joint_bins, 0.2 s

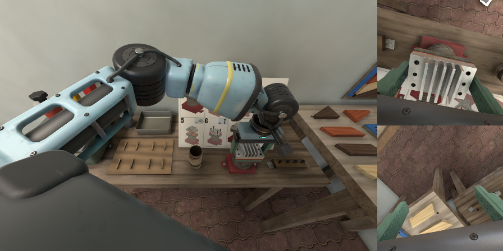R joints 125 80 -72 118 -76 111 -139, 387 -409 1056, 1 1 -100, 0 100 1, 110. L joints 125 1 -104 77 -80 78 -82, 512 -52 893, 1 0 -100, -41 91 0, 96. Torso joints 394. Base. Head 24 47. Camera 192 32 1297, 62 28 -73, 41 -91 0

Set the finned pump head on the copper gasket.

128 128 128 128 128 128 128 255 128 128 128 128 128 128 128 252 128 128 128 128 128 128
